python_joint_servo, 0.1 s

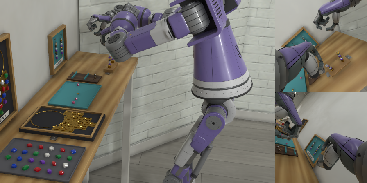R joints 62 27 -27 52 113 -67 -80, 614 -134 155, 26 62 -74, 30 68 67, 8, tips 17 31 106, 18 64 108, 6 43 74, -10 40 66. L joints 72 11 -70 100 24 -99 73, 476 -58 122, 1 0 -100, -100 -4 -1, 1, tips 17 -34 106, 18 -56 108, 6 -44 69, -10 -42 61. Torso joints 519. Base. Camera -265 1495 729, 32 -84 -44, -93 -37 4
right.servo_j([1.087, 0.471, -0.463, 0.903, 1.973, -1.161, -1.389])
right.gripper.move(0.008)
right.move_thumb(0.017, 0.031, 0.106)
right.move_index(0.018, 0.064, 0.108)
right.move_middle(0.006, 0.043, 0.074)
right.move_ring(-0.010, 0.040, 0.066)
left.servo_j([1.254, 0.184, -1.214, 1.752, 0.424, -1.732, 1.278])
left.gripper.move(0.001)
left.move_thumb(0.017, -0.034, 0.106)
left.move_index(0.018, -0.056, 0.108)
left.move_middle(0.006, -0.044, 0.069)
left.move_ring(-0.010, -0.042, 0.061)
torso.move(0.519)
base.move(0.000, 0.000, 0.000)

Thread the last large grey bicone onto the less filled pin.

right.move_thumb(0.017, 0.030, 0.106)
right.move_middle(0.006, 0.043, 0.075)
right.move_ring(-0.010, 0.040, 0.067)
left.servo_j([1.251, 0.183, -1.219, 1.746, 0.418, -1.723, 1.275])
left.gripper.move(0.000)
left.move_thumb(0.018, -0.036, 0.105)
left.move_index(0.019, -0.054, 0.107)
